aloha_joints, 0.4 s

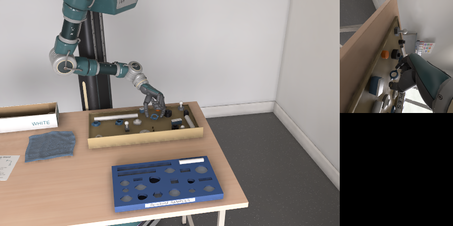R joints -23 10 -56 94 -73 -67 37, 239 -7 766, 34 -61 -71, 87 49 0, 29, tips 15 16 125, 15 77 125, 6 44 74, -10 40 66, -21 39 60. Torso joints 842. Base. Camera 1059 -1209 1600, -46 74 -49, 85 52 0
[-0.401, 0.177, -0.976, 1.640, -1.272, -1.173, 0.638, 0.30, 0.015, 0.016, 0.125, 0.015, 0.077, 0.125, 0.006, 0.044, 0.074, -0.010, 0.040, 0.066, -0.021, 0.039, 0.060, 0.842, 0.000, 0.000, 0.000]

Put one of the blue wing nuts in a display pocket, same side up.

[-0.401, 0.177, -0.976, 1.636, -1.272, -1.170, 0.642, 0.22, 0.015, 0.022, 0.125, 0.015, 0.072, 0.125, 0.006, 0.044, 0.074, -0.010, 0.040, 0.066, -0.021, 0.039, 0.060, 0.842, 0.000, 0.000, 0.000]
